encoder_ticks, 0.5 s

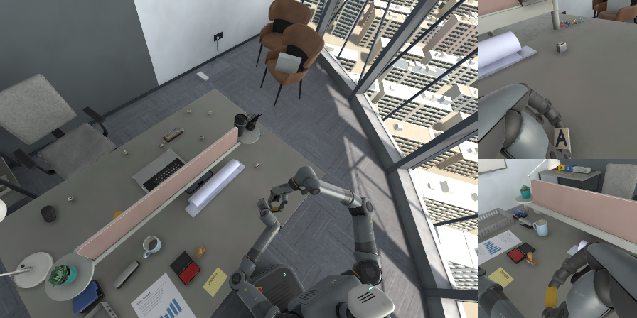R joints 82 56 -46 97 120 -76 31, 522 -1 380, -52 32 -79, 68 72 -15, 11, tips 17 27 123, 25 65 125, 6 45 64, -14 43 57. L joints 45 24 -59 92 27 -62 82, 605 -87 32, -7 -43 -90, -100 -3 9, 12, tips 16 -27 123, 25 -65 124, 6 -45 64, -13 -42 57. Torso joints 565. Base. Camera 376 390 1358, 41 -30 -86, -45 -89 10
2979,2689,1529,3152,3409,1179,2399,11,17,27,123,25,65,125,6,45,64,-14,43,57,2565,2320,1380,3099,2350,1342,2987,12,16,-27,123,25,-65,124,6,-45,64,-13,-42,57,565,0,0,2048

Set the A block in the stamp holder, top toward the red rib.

2980,2689,1529,3152,3409,1178,2399,0,20,43,119,24,50,120,6,45,64,-13,43,57,2545,2417,1455,3222,2367,1244,3048,0,19,-41,119,24,-51,120,6,-45,64,-13,-41,57,565,0,0,2048
